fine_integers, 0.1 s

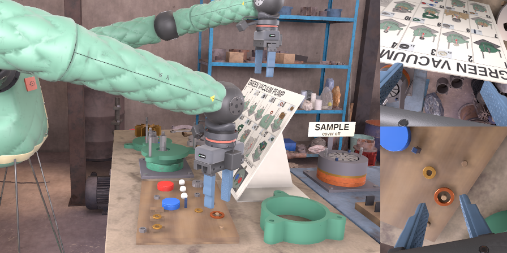R 668 -546 54, 0 0 -100, 77 64 0, 45. L 872 -147 298, 0 0 -100, 0 100 0, 110. Camera 508 -1324 389, 12 97 -22, 99 -11 3
66755,-54590,5446,-13284,-28460,-8,4505,87228,-14658,29774,9,-31401,-39,11000

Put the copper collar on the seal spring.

66807,-54562,4536,-13298,-28492,2,4505,87214,-14652,29775,10,-31408,-23,11000
